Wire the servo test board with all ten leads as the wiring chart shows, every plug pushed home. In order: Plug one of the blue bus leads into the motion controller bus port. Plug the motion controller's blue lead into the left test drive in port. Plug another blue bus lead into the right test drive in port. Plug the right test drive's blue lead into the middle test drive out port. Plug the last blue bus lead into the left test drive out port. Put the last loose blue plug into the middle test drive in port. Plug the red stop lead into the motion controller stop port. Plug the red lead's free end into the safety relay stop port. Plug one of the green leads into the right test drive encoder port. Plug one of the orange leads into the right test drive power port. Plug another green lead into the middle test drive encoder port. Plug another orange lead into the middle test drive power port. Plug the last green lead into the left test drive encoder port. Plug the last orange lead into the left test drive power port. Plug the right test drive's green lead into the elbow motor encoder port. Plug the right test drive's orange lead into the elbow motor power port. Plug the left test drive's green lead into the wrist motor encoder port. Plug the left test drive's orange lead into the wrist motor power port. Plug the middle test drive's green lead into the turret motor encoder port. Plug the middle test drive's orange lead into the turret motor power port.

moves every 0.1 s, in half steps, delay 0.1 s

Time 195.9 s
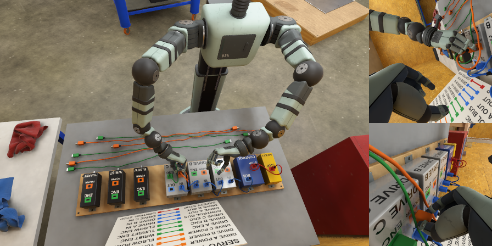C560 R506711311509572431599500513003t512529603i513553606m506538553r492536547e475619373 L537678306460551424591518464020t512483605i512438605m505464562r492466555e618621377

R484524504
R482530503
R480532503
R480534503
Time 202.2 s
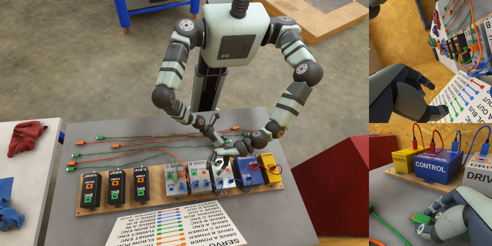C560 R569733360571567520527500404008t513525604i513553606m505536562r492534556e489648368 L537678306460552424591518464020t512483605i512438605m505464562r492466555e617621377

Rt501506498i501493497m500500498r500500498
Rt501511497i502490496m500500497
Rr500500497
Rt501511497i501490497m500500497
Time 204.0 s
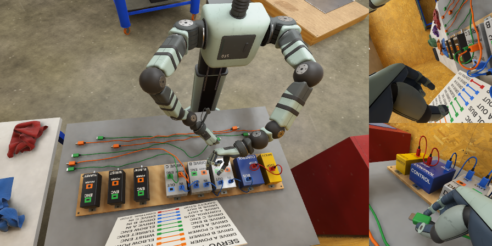C560 R550719356550584521550492414006t513526604i513551605m505538553r492535547e479623370 L537678306460552424591518464020t512483605i512438605m505464562r492466555e618621377

R382460483466456539500r500501500
R382462483466456539500 L504500500499502498500
R383460480466456539500 L504504499500506496500
R401460470461456538500 L503508497500512496500
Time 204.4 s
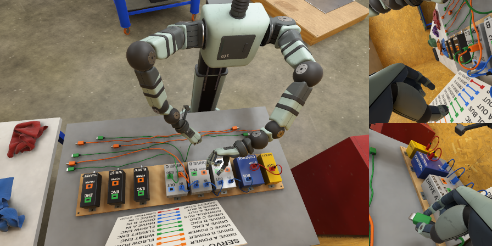C560 R523711352519598508576491436006t513526604i513552605m505538553r492536547e473604378 L537678306460552424591518463020t512483605i512438605m505464562r492466555e617621377

R428460457457454534500 L503510497500514494500
R468458439452454527500 L504512494500516494500
R506458425450454521500 L504512494499516492500
R535464412449454517500 L502512495499516492500
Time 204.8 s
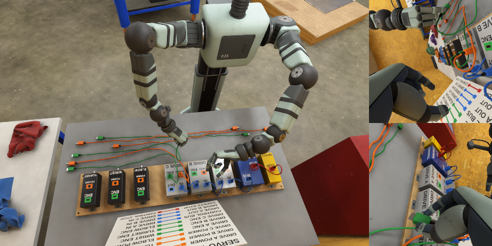C560 R506702342497598479594496466006t513526604i513552605m505538553r492537547e475594383 L537681305455554429588514455020t512483605i512438605m505464562r492466555e615626377

R554476411451456512500 L503510497500514494500
R568500416455460506500 L501508497500512496500
R571526428462468502500 L504504499500510496500
R549546454472476500500 L503502501
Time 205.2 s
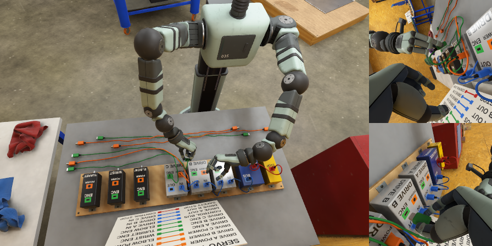C560 R516698321500584446600500499006t513526604i513552605m505538553r492537547e482597377 L537683303450556434583510446020t512483605i512438605m505464562r492466555e612633377

R521550477480482499500
R504530494489492498500
hold
R502498506
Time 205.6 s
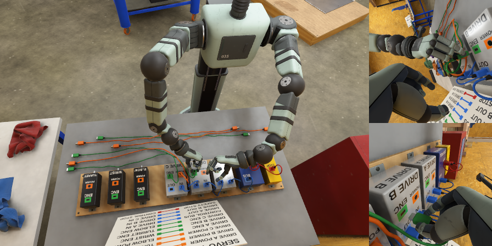C560 R523706313508575434599500513006t513526604i513552605m505538553r492537547e484610371 L537684302449557435582509444020t512483605i512438605m505464562r492466555e610636377

hold
hold
hold
L500498506
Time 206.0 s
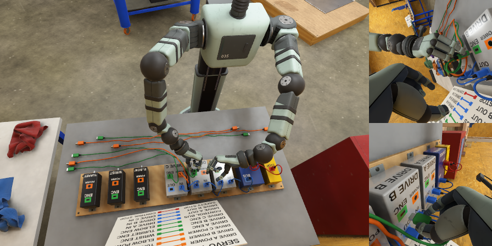C560 R523706314508574434599500513006t513526604i513552605m505538553r492537547e484610371 L537684302450557435582509444020t512483605i512438605m505464562r492466555e611636377

L501498508
hold
hold
hold
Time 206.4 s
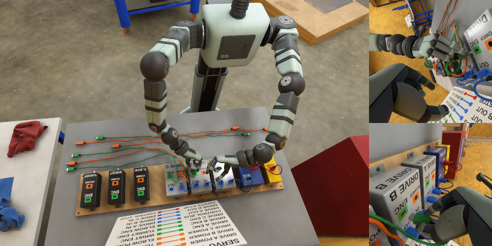C560 R523706314508574434599500513006t513526604i513552605m505538553r492537547e484610371 L537684303450557435582509444020t512483605i512438605m505464562r492466555e611635377

R503510501498500501500
R503518503
R501514504497502499500
R501504504
